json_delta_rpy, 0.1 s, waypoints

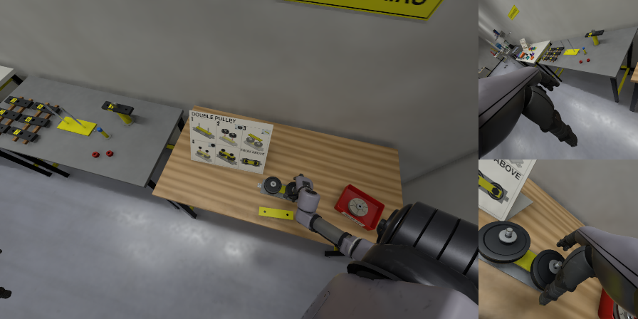R 233 -451 939, 0 0 -100, 52 -85 0, 96, tips 15 -12 123, 26 103 125, 5 105 125, -11 41 62, -27 37 58. L 592 425 1312, 0 0 -100, -100 0 0, 96, tips 15 12 123, 26 -105 124, 5 -106 125, -16 -106 122, -40 -102 103. Base. Camera 205 -43 1883, 32 -30 -90, -69 -73 0

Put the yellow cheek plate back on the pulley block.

{"right": {"position": {"x": -1.1, "y": 12.0, "z": 35.0}, "rotation": {"roll": 0.0, "pitch": 0.1, "yaw": 0.3}, "thumb": {"thumb_x": 0.0, "thumb_y": 1.1, "thumb_z": -0.4}, "index": {"index_x": -0.2, "index_y": 1.6, "index_z": 0.1}, "middle": {"middle_x": 0.0, "middle_y": 0.8, "middle_z": -0.1}, "ring": {"ring_x": -0.1, "ring_y": -0.4, "ring_z": 3.3}, "little": {"little_x": 0.4, "little_y": 0.1, "little_z": 0.5}}, "left": {"position": {"x": 0.2, "y": -0.1, "z": -0.5}}, "base": {"forward": -0.2, "left": 0.2, "turn_left": 0.0}}
